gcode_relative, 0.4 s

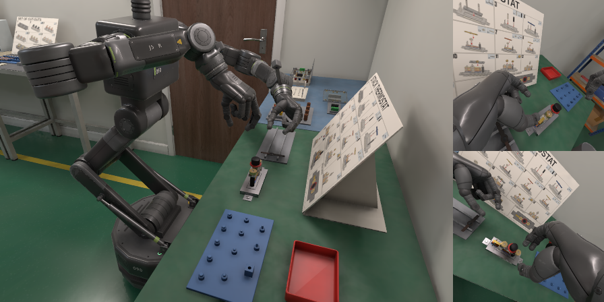R 460 -298 182, 0 0 -100, 100 -3 0, 34, tips 15 23 124, 24 71 126, 6 72 126, -10 40 66, -22 39 59. L 548 -175 127, -32 -82 -47, -93 36 0, 22, tips 15 -21 124, 15 -73 125, 6 -44 74, -10 -40 66, -21 -39 60. Base. Camera 628 -962 491, -25 83 -50, 95 30 1

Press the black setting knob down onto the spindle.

M2
